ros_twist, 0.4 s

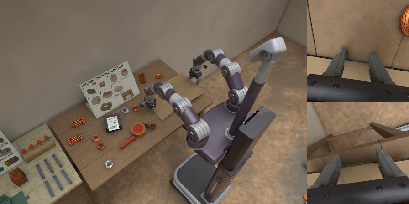R 516 -349 59, 1 -1 -100, -99 12 -1, 76. L 565 110 13, -1 1 -100, 99 -12 -1, 50. Base. Camera -274 808 1494, 47 -41 -78, -67 -75 -1

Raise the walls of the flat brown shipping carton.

right_twist: {linear: {x: 0.019, y: 0.071, z: 0.154}, angular: {x: -0.01, y: -0.17, z: 0.02}}
right_gripper: {position: 0.089}
left_twist: {linear: {x: 0.001, y: 0.006, z: 0.000}, angular: {x: 0.00, y: 0.00, z: 0.00}}
left_gripper: {position: 0.050}
cmd_vel: {linear: {x: 0.000, y: 0.000}, angular: {z: 0.000}}
